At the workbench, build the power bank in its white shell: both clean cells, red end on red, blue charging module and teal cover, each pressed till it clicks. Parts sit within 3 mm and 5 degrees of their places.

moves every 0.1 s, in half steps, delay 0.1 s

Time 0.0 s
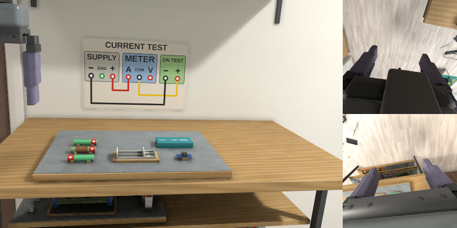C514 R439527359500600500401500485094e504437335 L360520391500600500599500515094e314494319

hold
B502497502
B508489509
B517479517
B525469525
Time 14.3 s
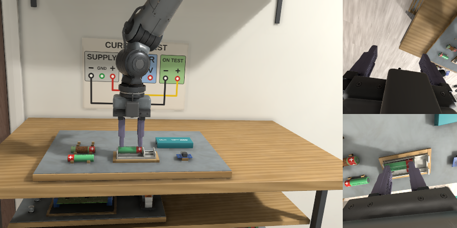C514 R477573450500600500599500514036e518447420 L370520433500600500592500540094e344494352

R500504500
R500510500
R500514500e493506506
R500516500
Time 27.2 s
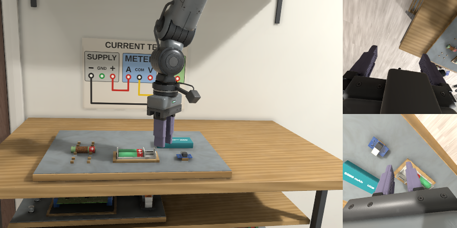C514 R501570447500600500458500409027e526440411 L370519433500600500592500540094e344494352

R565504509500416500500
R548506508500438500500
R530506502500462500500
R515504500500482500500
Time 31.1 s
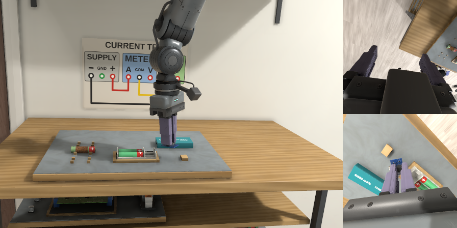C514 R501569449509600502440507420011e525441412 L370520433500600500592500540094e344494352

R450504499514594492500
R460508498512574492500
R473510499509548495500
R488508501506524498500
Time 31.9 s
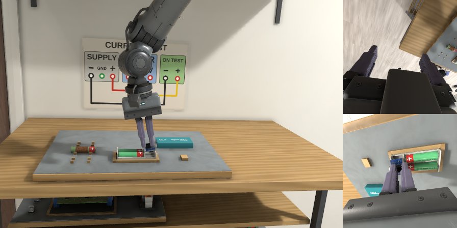C514 R489572449518598502403518486011e520453411 L370520433500600500592500540094e344494352

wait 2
R500502500
R500506500
R500508500
R500506500
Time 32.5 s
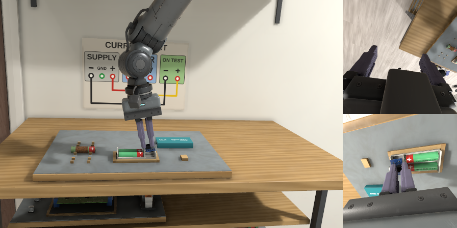C514 R489573449518598502403518486011e520454411 L370520433500600500592500540094e344494352

R498504499
R496504499
R496504499498500507500
R500506500498500515500
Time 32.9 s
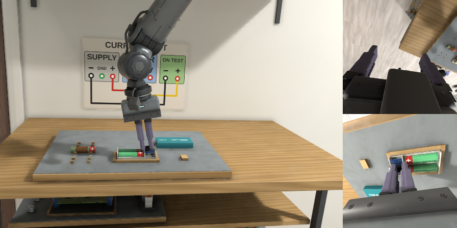C514 R488574448517598502403518486011e519455411 L370520433500600500592500540094e344494352

R504506501497500519500
R504504501498500521500
R502504501498500515500
R501504502498500509500
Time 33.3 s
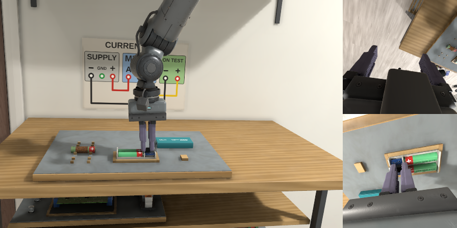C514 R489575448503600500401503485011e522452410 L370520433500600500592500540094e344494352

R500504500499500504500
hold
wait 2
R499500498500500500510
R499500498500500500506
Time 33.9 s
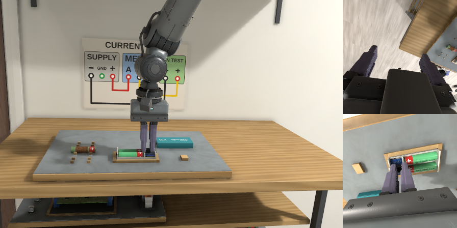C514 R489575449500600500401500485011e522451409 L370520433500600500592500540094e344494352

hold
hold
R502500501
R507496502
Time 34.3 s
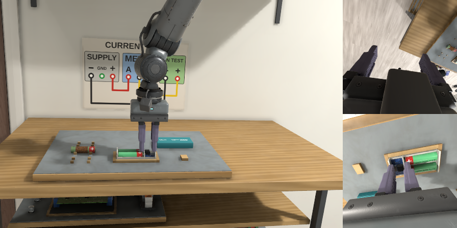C514 R489575449500600500401500485021e522451409 L370520433500600500592500540094e344494352

R509494502500500500483
hold
hold
hold
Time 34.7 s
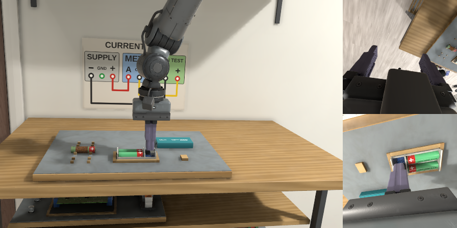C514 R490574449500600500401500485000e523450409 L370520433500600500592500540094e344494352

R500502500
R500506500
R500512500
R500514500
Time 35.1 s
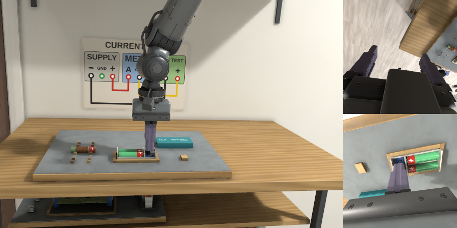C514 R490575449500600500401500485000e522451409 L370520433500600500592500540094e344494352

R500516500
R500520500
R500524500
R500528500
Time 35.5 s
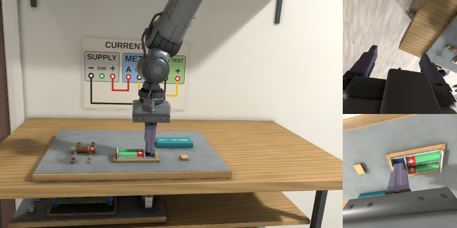C514 R490576449500600499401500485000e522451409 L371520433500600500592500540094e344494352

hold
hold
R499516498
R500502500502504499540
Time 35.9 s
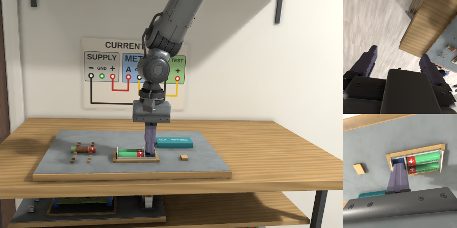C514 R490576449500600499401499485000e522452409 L371520433500600500592500540094e344494352

R504482507502514499540
R511466518501528498540
R522468535499552498540
R530484548500574500540
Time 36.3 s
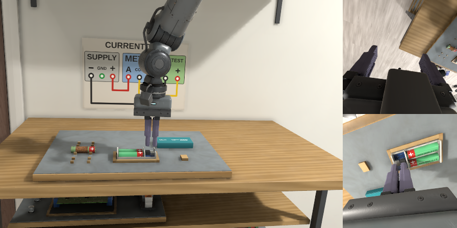C514 R492571452500600500400500501015e523449410 L370520433500600500592500540094e344495352

R531496554500586500540e488514508
R534500555500590500535
R533500559500590500500
R534500557500590500500
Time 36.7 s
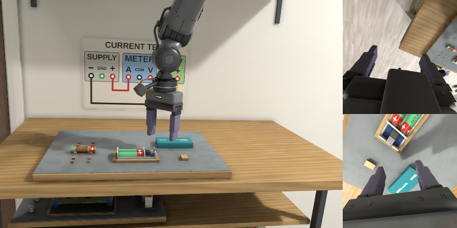C514 R499570464500600500422500562071e521452411 L370519433500600500592500540094e344494352

R534502555502588499500
R530506550500582500500
R521508538500560500500
R513508524499536498500e477524506
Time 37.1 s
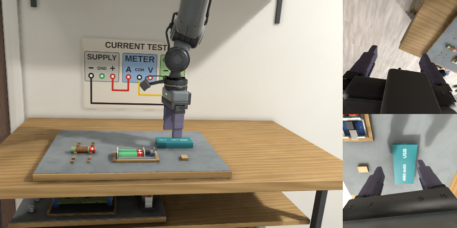C514 R506571475499600500474500597071e514459414 L370520433500600500592500540094e344494352

R508508508499516498500e485520498
R502506501e493512496
hold
hold
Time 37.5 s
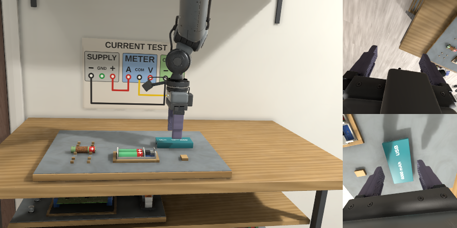C514 R507572477500600500485500599071e511463415 L370520433500600500592500540094e344494352

hold
R500512500
R500522500500502500500
R499526498
R500524500502502499500
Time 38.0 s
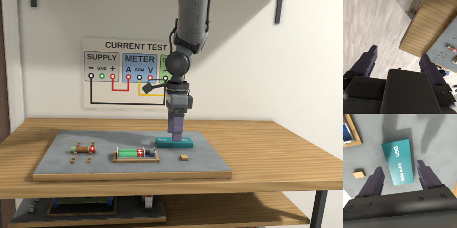C514 R507575477500600499485500599071e509464415 L370520433500600500592500540094e344495352

R500520500
R500514500
R500508500
hold
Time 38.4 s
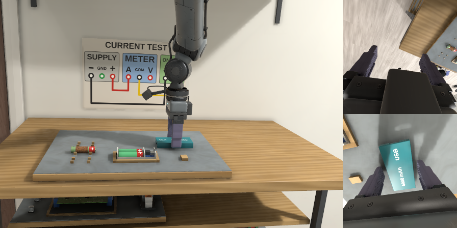C514 R507579477500600500486500599071e507466416 L370520433500600500592500540094e344495352

hold
R500500500500500500470
hold
hold
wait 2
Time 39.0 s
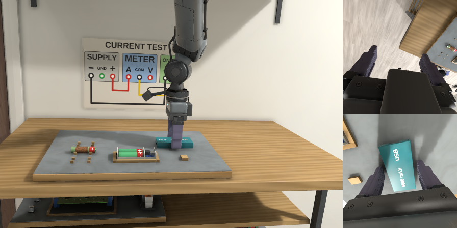C514 R507579477500600500486500599063e506467416 L370520433500600500592500540094e344495352

hold
hold
hold
R500486500500500500490
R500470500500496500500
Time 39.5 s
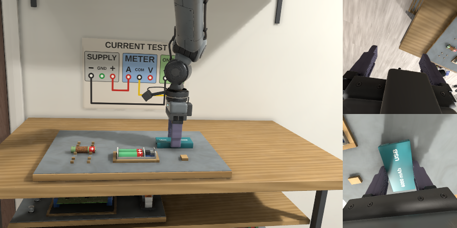C514 R507579477500600500486500599052e506467416 L370520433500600500592500540094e344495352

R497460497500484500500
R491460490500470500500
R484472479502444499500
R478488473504420499500
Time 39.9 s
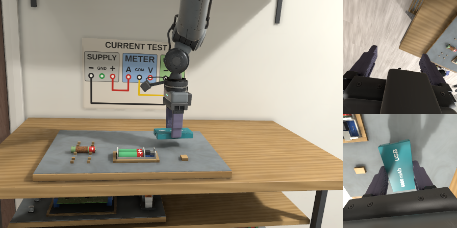C514 R506571475500600501469499595052e512462413 L370520433500600500592500540094e344495352

R473498468503408497500
R471500469503406497500
R471500471501406498500
R473500470501406496500
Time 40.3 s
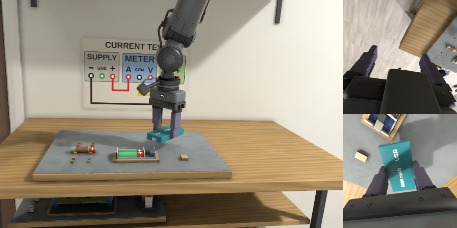C514 R500570468501600504415499553052e519456410 L370520433500600500592500540094e344495352

R473500470503406495500
R473500468503406495500
R475500468502406493500
R473500470502406493500
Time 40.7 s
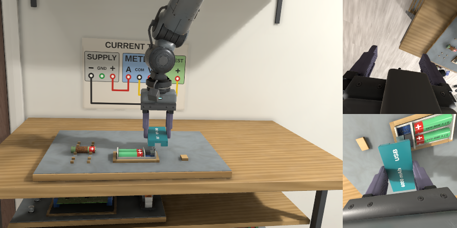C514 R494570462501600506401502483052e522451410 L370520433500600500592500540094e344495352

R471500469502404493500
R473500468502404491500
R473500468502406491500
R473500470501406489500
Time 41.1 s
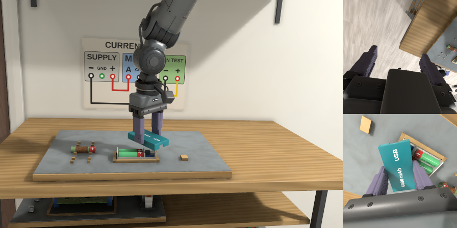C514 R488570454502600509438508422052e524447411 L370520433500600500592500540094e344495352

R473500470503406489500
R476502471502412491500
R482504478500434492500
R488504487500458494500
